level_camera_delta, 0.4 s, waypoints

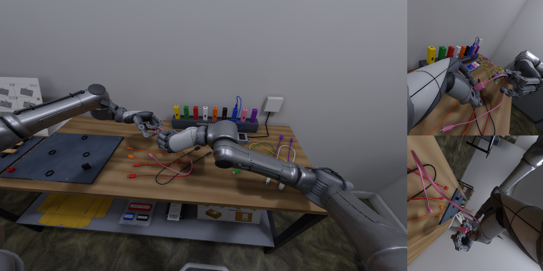R -145 376 408, -67 24 70, -72 -1 -69, 15, tips 15 29 134, 16 73 135, 7 47 80, -11 43 71. L -194 407 454, 62 52 -59, -69 0 -72, 3, tips 18 -37 121, 19 -64 123, 7 -49 68, -11 -47 60. Base. Head 4 42. Camera 556, 0 68 74, 100 0 0

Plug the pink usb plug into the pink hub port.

R475507522504496502499t500499500i499500500m499500500r500500499 L505500496498501498497t501486495i502513494m500501500r500500500 B500500500 E500500
